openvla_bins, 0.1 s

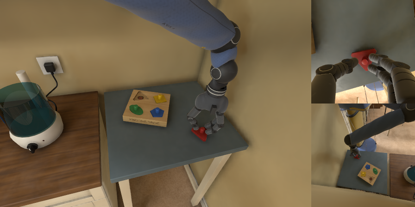R 191 95 669, -5 74 67, 99 12 -6, 25, tips 0 -24 177, 15 24 178, -15 24 178. Base. Camera 551, 5 -74 -67

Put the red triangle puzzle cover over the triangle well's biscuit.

128 129 129 128 127 127 28 128 129 128 128 128 128 128 128 128 128 128 128
